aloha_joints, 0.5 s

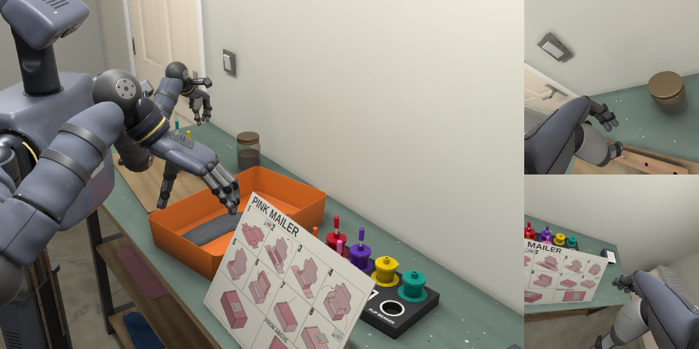R joints 89 54 -50 122 -99 100 -132, 459 -200 1321, 0 0 -100, 97 26 0, 96, tips 15 -12 123, 21 106 124, 4 106 125, -13 107 122, -28 104 102. L joints -13 34 91 98 17 -94 1, 83 771 1073, 1 0 -100, -17 -98 0, 24, tips 15 -28 124, 23 -66 125, 6 -66 125, -10 -40 66, -21 -39 60. Torso joints 832. Base. Camera 792 -974 1783, -24 86 -44, 96 26 -2
[-0.235, 0.598, 1.588, 1.710, 0.300, -1.638, 0.014, 0.25, 0.015, -0.028, 0.124, 0.023, -0.066, 0.125, 0.006, -0.066, 0.125, -0.010, -0.040, 0.066, -0.021, -0.039, 0.060, 1.556, 0.948, -0.875, 2.132, -1.725, 1.744, -2.312, 1.00, 0.015, -0.012, 0.123, 0.021, 0.106, 0.124, 0.004, 0.106, 0.125, -0.013, 0.107, 0.122, -0.028, 0.104, 0.102, 0.832, 0.000, 0.000, 0.000]

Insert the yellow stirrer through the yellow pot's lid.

[-0.274, 0.573, 1.689, 1.630, 0.253, -1.561, 0.007, 0.25, 0.015, -0.027, 0.124, 0.023, -0.067, 0.125, 0.006, -0.066, 0.125, -0.010, -0.040, 0.066, -0.021, -0.039, 0.059, 1.556, 0.948, -0.875, 2.131, -1.726, 1.744, -2.312, 1.00, 0.015, -0.012, 0.123, 0.021, 0.106, 0.124, 0.004, 0.106, 0.125, -0.013, 0.107, 0.122, -0.028, 0.104, 0.102, 0.832, 0.000, 0.000, 0.000]
